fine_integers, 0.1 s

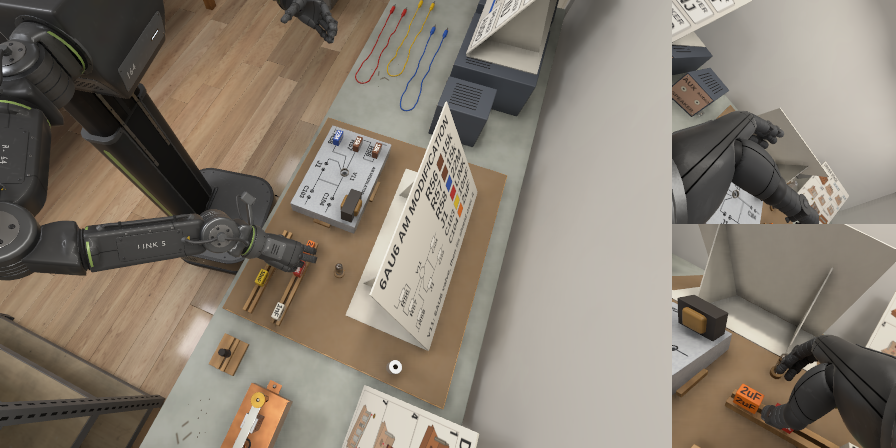R 559 -323 89, 19 29 -94, 97 -18 14, 39, tips 13 14 105, 20 65 105, 5 65 105, -8 34 55, -18 33 50. L 491 83 327, 17 -98 12, -97 -14 18, 81, tips 13 10 103, 18 -89 104, 3 -89 105, -11 -90 102, -24 -88 86. Base. Camera 714 -563 820, -12 40 -91, 97 23 -2
55934,-32276,8894,-22823,-19465,-5062,3852,1268,1369,10450,1958,6466,10547,527,6495,10520,-823,3386,5547,-1796,3279,4991,49129,8297,32707,12990,-9028,12498,8060,1263,1029,10332,1775,-8899,10427,332,-8948,10526,-1056,-9013,10209,-2364,-8786,8575,0,0,0

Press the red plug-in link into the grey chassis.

55896,-34952,7404,-22856,-19492,-5055,3902,1202,1356,10453,1961,6471,10545,502,6542,10521,-825,3376,5502,-1776,3278,5003,49147,8309,32700,12978,-9018,12509,8060,1263,1029,10332,1775,-8899,10427,332,-8948,10526,-1056,-9013,10209,-2364,-8786,8575,15,-3,-4
